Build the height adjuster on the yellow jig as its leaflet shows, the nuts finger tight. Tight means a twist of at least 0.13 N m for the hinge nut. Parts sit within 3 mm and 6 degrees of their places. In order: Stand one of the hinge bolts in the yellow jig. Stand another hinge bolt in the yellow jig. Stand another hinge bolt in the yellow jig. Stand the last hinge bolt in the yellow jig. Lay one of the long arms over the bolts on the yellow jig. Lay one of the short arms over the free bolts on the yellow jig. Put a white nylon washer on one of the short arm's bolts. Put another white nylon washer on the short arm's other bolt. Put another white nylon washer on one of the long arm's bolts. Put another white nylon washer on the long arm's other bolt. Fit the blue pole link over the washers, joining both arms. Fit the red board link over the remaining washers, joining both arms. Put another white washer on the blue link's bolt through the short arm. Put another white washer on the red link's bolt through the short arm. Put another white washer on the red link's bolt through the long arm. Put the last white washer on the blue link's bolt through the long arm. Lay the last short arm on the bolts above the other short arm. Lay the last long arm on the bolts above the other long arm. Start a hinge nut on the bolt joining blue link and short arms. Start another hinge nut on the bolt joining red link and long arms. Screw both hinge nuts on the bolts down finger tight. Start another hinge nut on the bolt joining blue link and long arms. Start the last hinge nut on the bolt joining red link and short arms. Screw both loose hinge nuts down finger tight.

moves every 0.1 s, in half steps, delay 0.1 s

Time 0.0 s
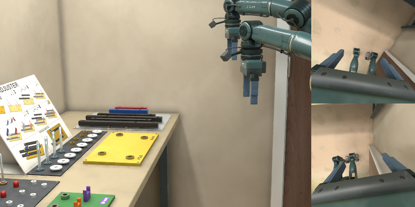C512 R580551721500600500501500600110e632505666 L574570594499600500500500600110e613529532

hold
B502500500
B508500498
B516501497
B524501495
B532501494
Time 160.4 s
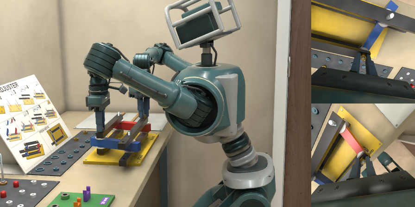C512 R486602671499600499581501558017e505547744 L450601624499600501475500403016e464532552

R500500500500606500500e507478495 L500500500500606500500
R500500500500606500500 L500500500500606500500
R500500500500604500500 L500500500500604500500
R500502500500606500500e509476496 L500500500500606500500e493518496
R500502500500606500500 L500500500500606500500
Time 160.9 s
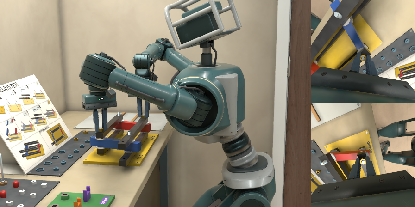C512 R486602671499600500593500462017e507542743 L450601624500600500405500470016e460539550

R500502500500606500500 L500500500500606500500
R500502500500604500500e510478494 L500500500500604500500
R500502500500604500500 L500500500500604500500e495516497
R500502500500606500500 L500500500500606500500
R500502500500606500500 L500500500500606500500
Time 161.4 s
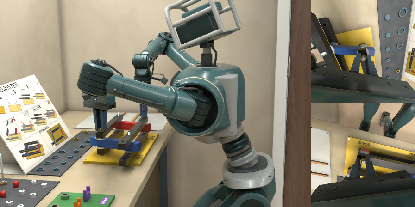C512 R486602671500600500518500402017e510536741 L450601624499600500423499564016e458544550

R500502500500606500500e512474490 L500500500500606500500e495516497
R500502500500604500500 L502500501500606500500
R500502500500604500500 L502500501500606500500
R500502500500604500500e513472488 L500500500500604500500e496514500
R502502501500606500500 L500500500501604498500
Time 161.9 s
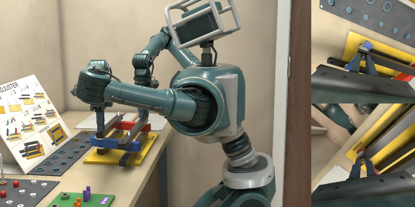C512 R486602671500600499426500433016e513529739 L450601624499600500514500599016e456549550

R502502501500604500500 L500500500501604498500
R500502500501596498500 L502500501500598500500
R500502500501562498500 L502500501500562500500e499504502
hold
R502502501500502500500
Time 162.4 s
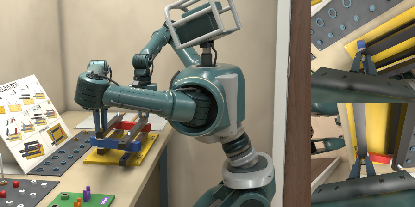C512 R486602671500600499400500504016e516523736 L450601624499600500579501561016e455553550

hold
R500502500500498500510 L500500500501500498510
R500502500500498500509 L500500500501500498509
hold
hold
R500498500500492500500 L500500500500492500500
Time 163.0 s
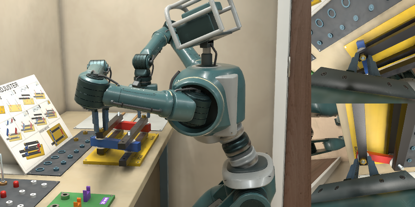C512 R486602671500600499400500504025e516523736 L450601624499600500579500561025e456553550

R500498500500456500500e496506504 L500500500500456500500
R500500500500416500500 L500500500500416500500
R500500500500396500500 L500500500500398500500
R500500500500394500500 L500500500500394500500
R500500500500396500500e488524510 L500500500500394500500e506480501
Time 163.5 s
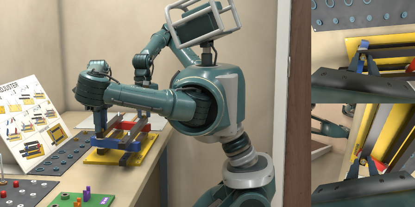C512 R486602671500600499412500452025e514527738 L450601624499600500537500593025e456551549

R500500500500396500500 L500500500500396500500
R500500500500396500500 L500500500500396500500
R500500500500394500500e489524508 L500500500500394500500e506480501
R500500500500396500500 L500500500500394500500
R500500500500394500500 L500498500500394500500
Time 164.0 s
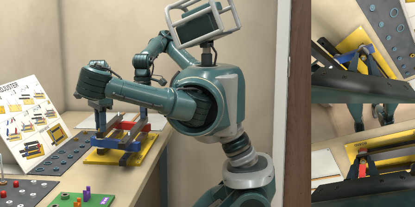C512 R486602671500600500493500400025e510534741 L450601624499600500441499581025e458546550

R500502500500394500500e490522506 L499500502500394500500e508478502
R500500500500396500500 L500500500500396500500
R500500500500394500500 L500500500500394500500
R499500502500396500500e493520505 L500500500500396500500
R500500500500394500500 L500500500500394500500
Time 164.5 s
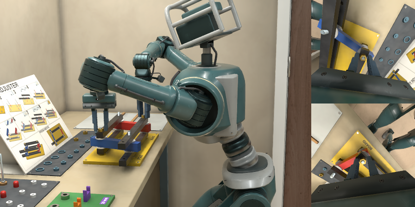C512 R486602671500600500581500441025e507540743 L450601624499600500400499493025e460541550

R500500500500394500500 L500500500500394500500e512474504
R500502500500396500500e494518504 L500500500500396500500
R500500500500394500500 L500498500500394500500
R500500500500396500500 L500500500500396500500
R498500499501396498500e491516500 L498502499500394500500
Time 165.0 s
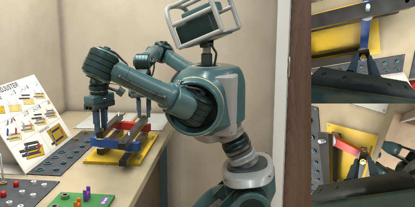C512 R486602671499600500593501537025e506546744 L450601624499600501452500412025e463534551

R500500500501394498500 L500500500500394500500
R501500498500396500500 L500498500500396500500
R500500500500396500500e495518502 L500500500500396500500e518468513
R500500500500394500500 L500500500500394500500
R500500500500394500500 L501498498500394500500
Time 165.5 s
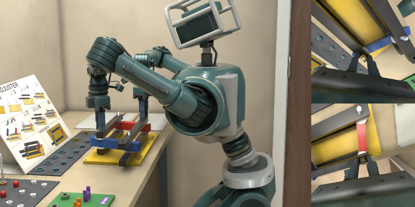C512 R486602671500600499519501598025e503551744 L450601624499600501549501413025e466527554

R500502500500402500500e494516499 L500500500500404500500
R500500500500438500500 L500500500500440500500
L500500500498480499500
R500500500
R500500500500500500482 L498500499500500500482
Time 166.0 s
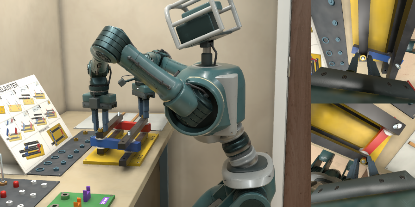C512 R486602671500600499453501588025e502555744 L450601624499600500593501463025e470521556

R500500500
L500500500
hold
R500500500500508500500 L500500500500508500500
R500502500500546500500 L500500500500544500500
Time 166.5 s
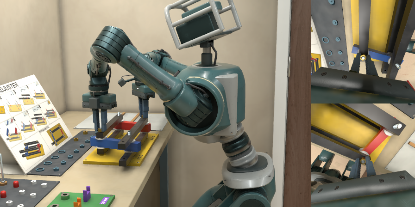C512 R486602671500600499453501588017e502555745 L450601624499600500593501463016e470521556

R500502500500586500500e505484498 L500500500500582500500
R500502500500606500500 L502502501500600500500
R500502500500610500500 L502502501500602500500
R500502500500608500500e507478499 L500502500500602500500
R500502500500608500500 L500502500501602498500
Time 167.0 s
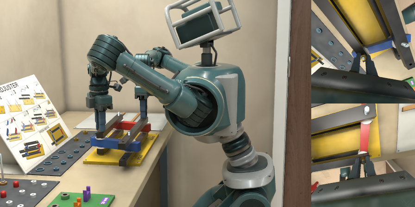C512 R486602671499600499526501596017e503551744 L450601624498600500545501411016e466527553

R500502500500608500500 L502502501500600500500e489522495
R500502500500608500500 L502502501498602499500
R500502500500608500500e508478497 L502502501498604499500
R500502500500606500500 L501502498500600500500
R500502500500608500500 L501502498500602500500
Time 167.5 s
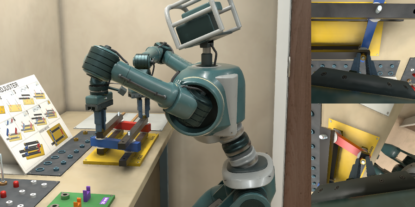C512 R486602671499600500596501527017e505545744 L450601624499600500452500412016e462534551

R500502500500608500500e509478496 L501502498500602500500e491520496
R502502501500606500500 L500502500498600499500
R502502501500608500500 L500502500498600499500
R500502500500608500500e510476494 L500502500500602500500
R500502500500606500500 L501502498500602500500
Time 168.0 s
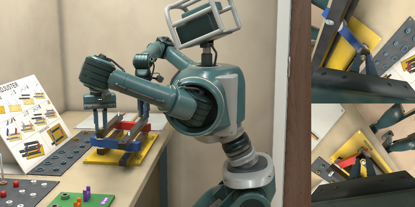C512 R486602671499600500572500431017e508540743 L450601624499600500400499490016e459541550

R500504500500608500500 L500502500500600500500e494514499
R500504500500608500500 L500502500500602500500
R500504500500608500500e511474492 L500502500500604500500
R500504500500608500500 L500502500500602500500
R500504500500606500500 L500504500500600500500
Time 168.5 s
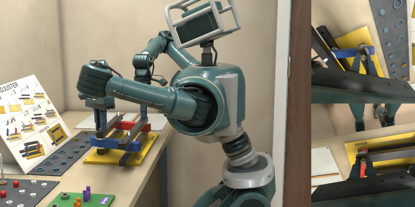C512 R486602671500600500478500402017e511533741 L450601624499600500436499577016e458546550

R500504500500608500500e513474488 L500504500500600500500e496514500
R500504500500608500500 L500504500500602500500
R500504500500600500500 L499504502500602500500
R500504500501564498500 L499504502501602498500
L499504502500594500500e497510501
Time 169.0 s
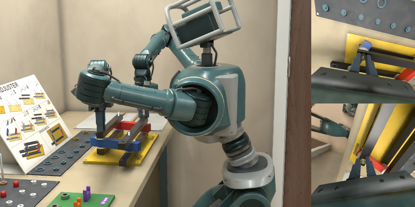C512 R486602671500600499406500466017e514526738 L450601624499600500527500596016e456551550

R500504500500506500500 L499504502500560500500
L499504502500522500500
hold
hold
L501504503500502500514
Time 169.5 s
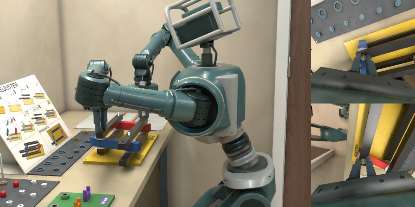C512 R486602671500600500403500475017e514526737 L450601624499600500566501575016e456552550

hold
hold
L500500500
L500500500500492500500
L500500500500456500500
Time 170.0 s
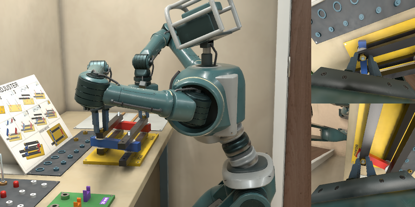C512 R486602671500600500403500475017e514526737 L450601624499600500567501574030e456552550

L499500502500416500500
L499500502500396500500
L498500499500396500500e506480496
L498500499500396500500
L500500500500396500500
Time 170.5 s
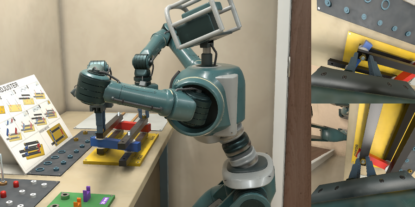C512 R486602671500600500403500475017e514525737 L450601624499600500499500600030e456549550

L500500500500396500500
L500500500500394500500e507480499
L500500500500394500500
L500500500500394500500
L500500500500396500500e508478502
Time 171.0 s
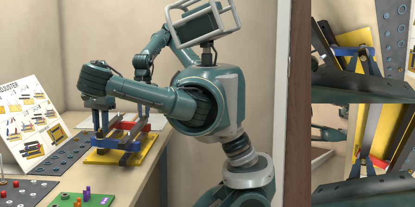C512 R486602671500600500403500475017e514525737 L450601624499600500415499552030e458544550

L500500500500396500500
L500500500500394500500
L500500500500394500500e510478503
L500500500500396500500
L498500499500396500500
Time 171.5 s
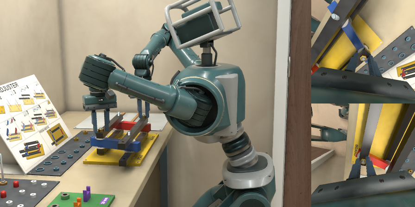C512 R486602671500600500403500475017e514525737 L450601624499600500410500455030e460539550

L498500499500394500500e511474505
L499498502500402500500
L500492500500440500500
L498484504500476500500
L490470515500488500500
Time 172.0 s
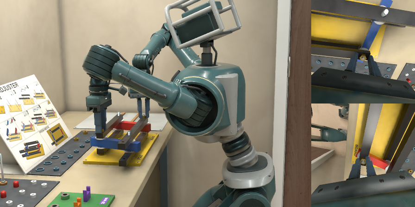C512 R486602671500600500403500475017e514525737 L450601624499600501475500403030e463533551

L481464529500482500500
L472482542500474500500
L465506552499468502500
L463522555500466500500
L466526555500466500500
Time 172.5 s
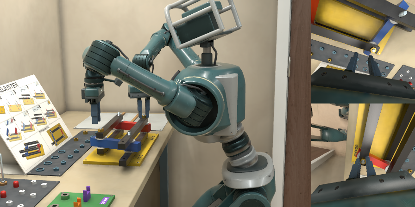C512 R486602671500600500403500475017e514525737 L444596633499600500496500400030e462531561

L466528555500466500500
L463528555500464500500
L463528555501464503500
L466528555501466503500
L466530555502466501500
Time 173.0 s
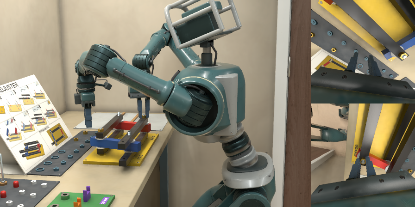C512 R486602671500600500403500475017e514525737 L434603648499600500530500405030e459535579

L464528554500466500500
L464526554499466502500
L465528556501464503500
L463528555502464501500
L464528554502466501500
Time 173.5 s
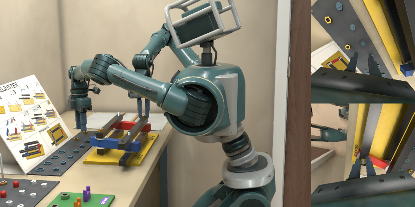C512 R486602671500600500403500476017e514525737 L425611664499600500560500420030e459545598

L470528546501472503500
L479526532499480502500
L488520519500490500500
L496512507
L497506501
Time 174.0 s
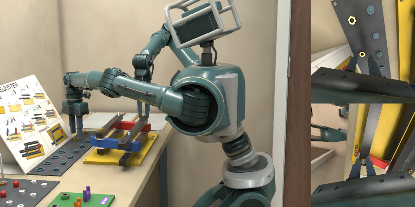C512 R486602671500600500403500476017e514525737 L418618674500600500577500436030e464558615

hold
hold
hold
L499508497
L497518496500498500500
L499524497
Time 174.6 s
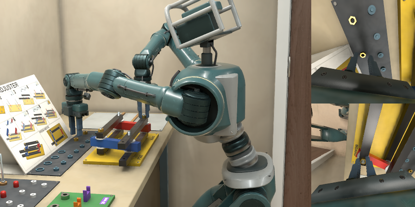C512 R486602671500600500403500476017e514525737 L418619674499600500576501435030e463559615

L500522500
L498512499
hold
L500500500
L500500500502500501477
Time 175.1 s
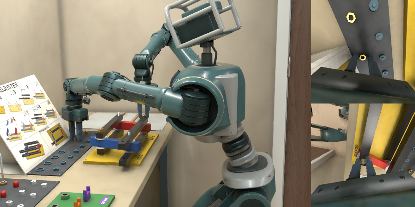C512 R486602671500600500403500476017e514525737 L418623674499600500577501436030e463561614

hold
L500500500
hold
hold
hold
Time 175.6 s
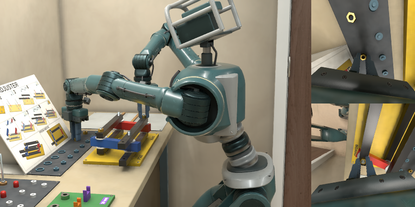C512 R486602671500600500403500476017e514525737 L418623674499600501577501436016e462560613

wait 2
R502504501498498499514 L499490502
L501478498
R500502500500500500500 L514466485498502499500
L530458466498504499500
L544452448500506500500
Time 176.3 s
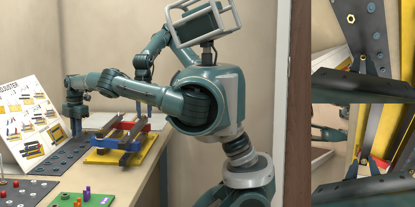C512 R487602671500600499403500476030e514526738 L419619673499600500577501436016e462556611

L558452437500508500500
L565452432499510497500
L568448427499510497500
L569450425499510497500
R498502499500496500500 L571452426499510497500
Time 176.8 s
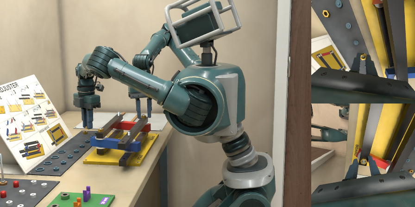C512 R487602671500600499403500476030e514525738 L435605656498600501571502430016e460536586

R498502499500464500500 L573464422499510497500
R498502499500422500500e490518506 L573478420499510497500
R501502498500402500500 L574484419498512499500
R501502498500398500500 L577486418498512499500
R500502500500396500500 L577486418499510497500
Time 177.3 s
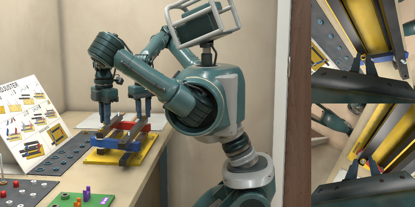C512 R486602671500600499425500434031e513529739 L455597634498600501564502423016e466525562

R501502498501398498500e488520510 L577486418499510497500
R503502499501400498500 L568490427499510497500
R502502501501398498500 L557498439498508499500
R500502500500396500500e491522509 L535506462498506499500
R500502500500398500500 L513510487
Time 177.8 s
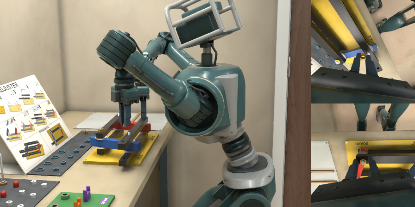C512 R486602671500600500513500401031e509536741 L474594614498600501556502417016e475523540

R502502501500400500500
R502502501500398500500e493520505
R502502501501398498500 L500500500
R500500500501402498500
R496488503500432500500
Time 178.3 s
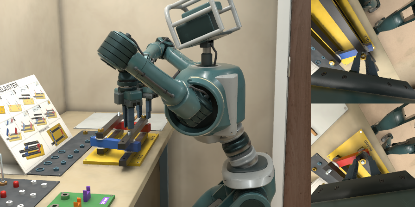C512 R486602671500600500589500455031e507541743 L476596612499600500555501417016e476524539

R492472503500470500500
R474466512500482500500e508490502
R449472521500474500500e504500502
R432486529500468500500e496512503
R426498532500464500500
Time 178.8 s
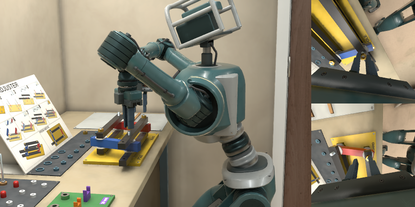C512 R480596674500600500600500494031e507543744 L476596612499600500555501417016e476524539

R426504532500462500500
R424506531500462500500
R424506531501462503500
R427508530501462503500
R425520529499462502500e479514487
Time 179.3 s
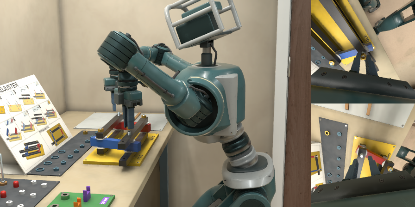C512 R460597683500600499596500529031e504548744 L476596612499600500555501417016e476524539

R424534531500462500500 Le504496500
R426544532502462501500
R426550532501462503500
R424554531499462502500
R425554529499464502500
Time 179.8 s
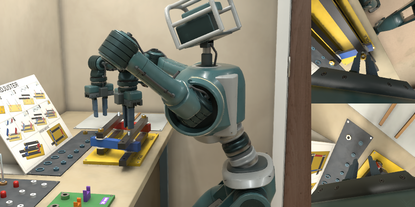C512 R439606692500600500579500561031e497555740 L476596612499600500555501417016e476523539

R433550527501468503500
R445546521501472503500
R467534512502482501500
R489522504
R498510499
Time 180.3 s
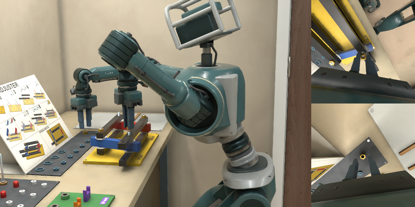C512 R423619699500600500560500580031e490562734 L476596612499600500555501417016e476523539

R500502500499500502500
hold
hold
R501510498500502500500
R501518498
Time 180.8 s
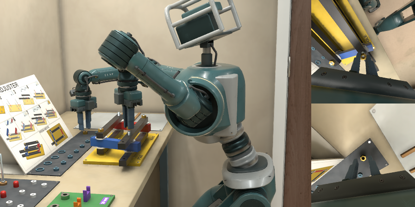C512 R423620699499600500559501581031e490563734 L476596612499600500555501417016e476523539

R502522501
R500518500
R500512500
hold
hold
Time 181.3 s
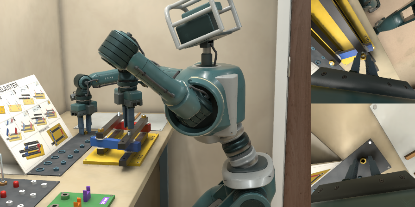C512 R423625699499600500560501580031e490565734 L476596612499600500555501417016e476523539

R500500500500500500477
hold
hold
hold
hold
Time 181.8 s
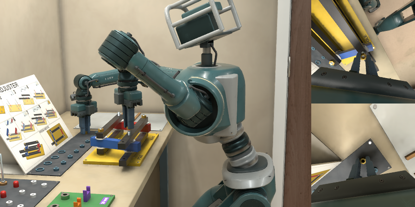C512 R423625699499600500560501580017e490565734 L476596612499600500555501417016e476523539

hold
R500490500 L500502500
R503478499 L498506499
R516464495500494500500 L498510499
R533454488501486498500 L500512500
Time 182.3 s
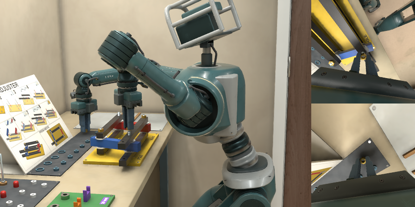C512 R424622698499600500559501581016e490564734 L475597612499600500555501417016e476524539

R555444479501478498500e525466521 L502512501
R572440471498470499500e533464528 L500512500
R582438470498466499500 L500512500
R583440468501468498500 L500508500
R581442467501468498500 L500506500
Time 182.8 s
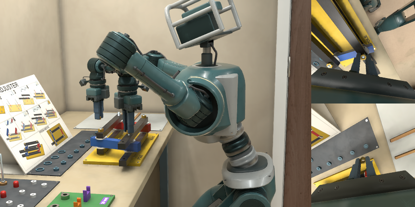C512 R442606691499600499537501593016e497556741 L475599612498600501555501417016e475524540

R579446468499466497500
R572462473499470497500
R558482478501478498500
R531498487499488497500
R509506496
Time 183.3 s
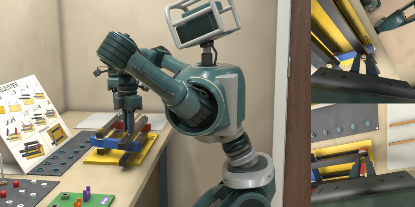C512 R460596684499600500512500599016e503551744 L475599612498600500555501417016e475524540

R500508500
R500504500500498500500
hold
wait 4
R497502501
R497504501
